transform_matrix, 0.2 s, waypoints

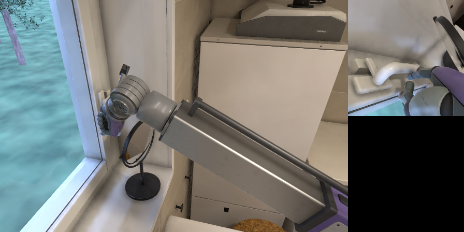R 774 531 1409, 76 61 -25, 19 -56 -81, 0, tips 33 78 94, 31 117 112, 5 29 74, -8 26 68, -19 29 64. Camera 142 638 1763, 74 -44 -51, -51 -86 0
matrix: 0.627 0.189 0.755 0.774 -0.562 -0.561 0.607 0.531 0.539 -0.806 -0.246 1.409; gripper: 0.000; thumb: 0.033 0.078 0.094; index: 0.031 0.117 0.112; middle: 0.005 0.029 0.074; ring: -0.008 0.026 0.068; little: -0.019 0.029 0.064

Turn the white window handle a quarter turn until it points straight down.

matrix: 0.640 0.228 0.734 0.741 -0.513 -0.584 0.629 0.536 0.572 -0.779 -0.256 1.433; index: 0.047 0.124 0.104; ring: -0.008 0.026 0.069; little: -0.019 0.029 0.065
